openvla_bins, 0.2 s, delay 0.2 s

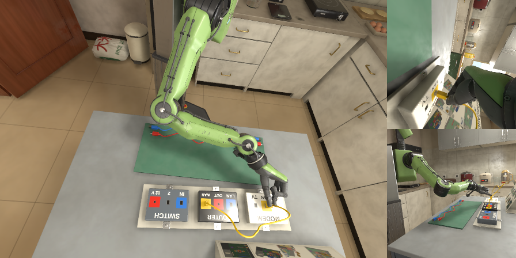R 267 247 595, -3 100 -7, 99 4 13, 0, tips 13 38 126, 16 55 126, 6 44 74, -10 40 66. Base. Camera 1538, 12 -50 -86

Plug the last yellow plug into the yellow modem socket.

126 127 129 128 126 129 0 128 128 128 128 128 128 128 128 128 128 128 126 128 128 128
